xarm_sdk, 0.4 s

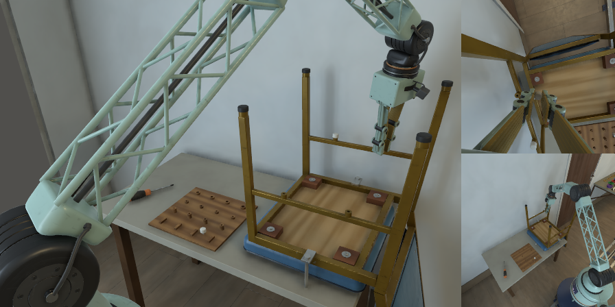R 452 -866 293, 16 -2 -99, -34 94 -7, 18. Base. Camera -447 -189 803, 87 -20 -44, -25 -97 -6
arm.set_servo_cartesian([451.8, -866.3, 293.1, -176.0, 8.1, -159.5])
arm.set_gripper_position(85)
base.move(0.0, 0.0, 0.0)

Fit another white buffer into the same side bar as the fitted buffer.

arm.set_servo_cartesian([458.0, -913.2, 314.0, -179.7, 14.2, -182.2])
arm.set_gripper_position(0)
base.move(0.2, 0.1, 0.0)
